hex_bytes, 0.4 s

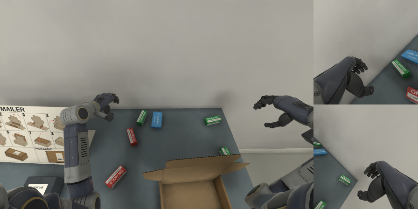R 392 405 286, -8 95 30, -25 -31 92, 54, tips 15 12 124, 21 82 125, 4 81 125, -12 82 122, -28 84 109. L -219 536 427, 8 95 30, -24 31 -92, 53, tips 15 -13 124, 21 -81 125, 4 -81 126, -13 -82 121, -27 -84 109. Base. Head 0 50. Camera 690, 0 77 64, 100 0 0

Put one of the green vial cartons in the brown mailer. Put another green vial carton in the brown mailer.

88E72A9197FD7FD4B27837FF8148008007F77FF80080380D8008008008007F38008FA7A785B819809B9A76F80080080080080F80080080D80080080F800800800800800800800800800
